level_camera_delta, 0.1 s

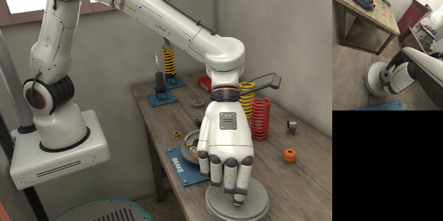R 110 443 447, -1 100 0, -16 0 -99, 32, tips 21 29 176, 21 103 178, 9 62 105, -14 57 94, -30 56 84. Base. Camera 497, -5 46 89, 99 11 0

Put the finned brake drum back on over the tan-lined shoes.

R500501501500500500501t500499500i499501500m500500500r500500500l500500500
